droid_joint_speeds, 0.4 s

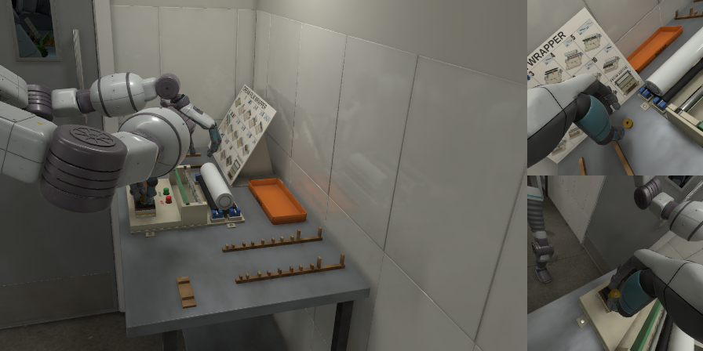R joints 88 26 -90 94 104 -62 -62, 571 93 893, 0 0 -100, -52 86 0, 17, tips 22 38 152, 33 75 154, 9 76 154. L joints 48 44 -20 84 52 -65 -5, 790 439 889, -1 0 -100, -97 25 0, 39, tips 21 -28 153, 34 -88 154, 9 -88 154. Torso joints 518. Base. Camera 523 -1140 1476, 28 88 -39, 96 -28 5

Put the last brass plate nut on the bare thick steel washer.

[0.04, 0.19, -0.14, 0.34, -0.60, 0.59, 1.29, 1.00, 0.000, 0.009, -0.005, 0.000, -0.006, -0.001, -0.001, -0.008, -0.003, 0.00, 0.00, 0.00, -0.01, 0.00, 0.00, -0.01, 0.67, 0.000, 0.000, 0.000, 0.000, 0.000, 0.000, 0.000, 0.000, 0.000, 0.000, 0.000, 0.000, 0.000]
